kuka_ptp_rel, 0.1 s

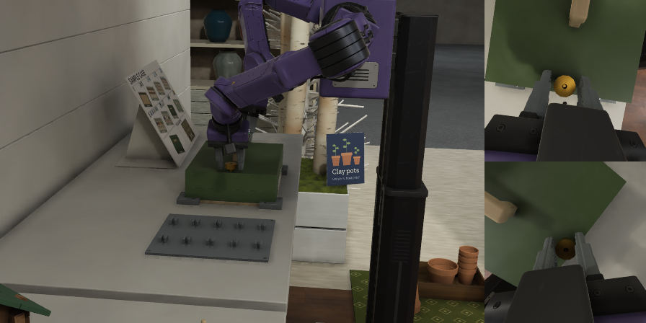R joints 112 26 47 134 -102 -54 86, 333 -50 98, 19 18 -97, 69 -72 0, 29. L joints 115 87 36 131 -66 -58 -43, 336 228 100, -1 -50 -87, -100 2 0, 39. Torso joints 833. Base. Camera 175 1701 533, 9 -96 -28, -100 -9 2

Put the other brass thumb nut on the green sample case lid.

R: PTP_REL {A1 0.00, A2 -0.09, A3 0.04, A4 -0.02, A5 0.05, A6 -0.04, A7 0.07}
R: GRIP(19.0)
L: PTP_REL {A1 0.00, A2 0.11, A3 0.00, A4 -0.01, A5 0.03, A6 -0.06, A7 -0.08}
